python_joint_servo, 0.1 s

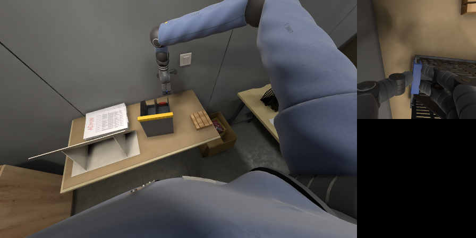R joints 101 14 -115 89 -68 12 -22, 802 23 1108, -2 0 -100, -99 -12 2, 8, tips 0 -16 175, 15 15 178, -15 14 178. Torso joints 926. Base. Head -5 56. Camera 131 -10 1729, 55 -5 -83, -9 -100 0
arm.servo_j([1.756, 0.237, -2.002, 1.549, -1.193, 0.205, -0.385])
arm.gripper.move(0.008)
arm.move_thumb(0.000, -0.016, 0.175)
arm.move_index(0.015, 0.015, 0.178)
arm.move_middle(-0.015, 0.014, 0.178)
torso.move(0.926)
base.move(0.000, 0.000, 0.000)
head.move(-0.088, 0.979)

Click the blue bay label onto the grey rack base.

arm.servo_j([1.734, 0.129, -1.984, 1.451, -1.204, 0.224, -0.359])
arm.gripper.move(0.000)
arm.move_thumb(0.000, 0.015, 0.157)
arm.move_index(0.015, -0.011, 0.165)
arm.move_middle(-0.015, -0.013, 0.164)
